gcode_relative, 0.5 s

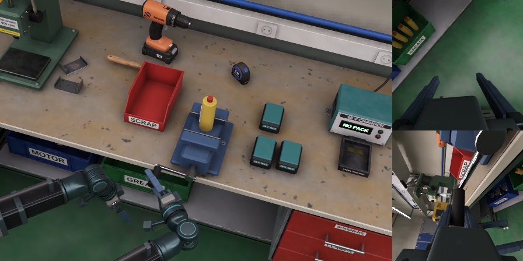R 736 122 876, 1 100 -9, 9 -9 -99, 23. L 666 170 674, 34 0 -94, 0 -100 0, 80. Camera 292 -705 2206, 38 53 -76, 87 -49 9

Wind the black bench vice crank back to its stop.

T1 G91 G1 X38.5 Y-38.3 Z-92.2 A-27.7 B-24.7 C6.3 S21.5
T2 G91 G1 X0.3 Y-0.3 Z0.0
